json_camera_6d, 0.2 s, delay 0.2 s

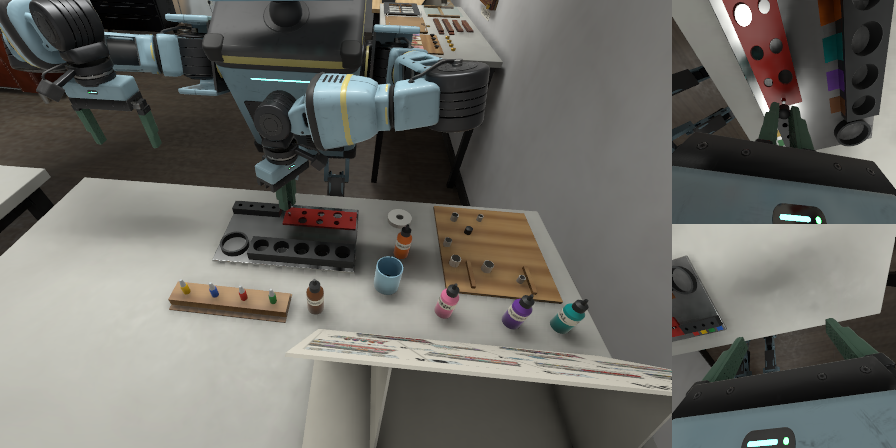R -430 -175 660, -1 70 71, -100 -8 6, 110. L -111 -51 732, -2 71 71, -59 57 -58, 15. Base. Camera 543, 2 -70 -71
{"right": {"position": [-0.430, -0.175, 0.660], "rotation": [-0.096, 0.706, -0.702, -0.995, -0.078, 0.058], "gripper": 0.110}, "left": {"position": [-0.111, -0.051, 0.732], "rotation": [0.810, 0.426, -0.402, -0.585, 0.565, -0.581], "gripper": 0.015}, "base": [0.000, 0.000, 0.000]}

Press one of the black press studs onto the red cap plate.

{"right": {"position": [-0.430, -0.175, 0.660], "rotation": [-0.096, 0.706, -0.702, -0.995, -0.078, 0.058], "gripper": 0.110}, "left": {"position": [-0.110, -0.040, 0.741], "rotation": [0.810, 0.426, -0.403, -0.586, 0.565, -0.580], "gripper": 0.000}, "base": [0.000, 0.000, 0.000]}
